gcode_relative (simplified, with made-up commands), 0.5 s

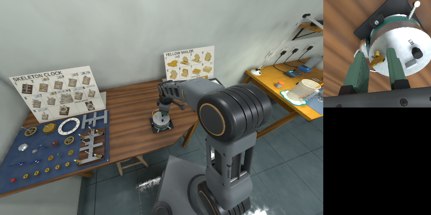R 397 283 99, 1 1 -100, -100 -5 -1, 29. Base. Head 17 52. Camera 12 188 643, 59 18 -79, 29 -96 0

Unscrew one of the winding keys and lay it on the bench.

G91 G1 X0.0 Y0.0 Z0.0 A0.1 B0.5 C-64.6 S29.4
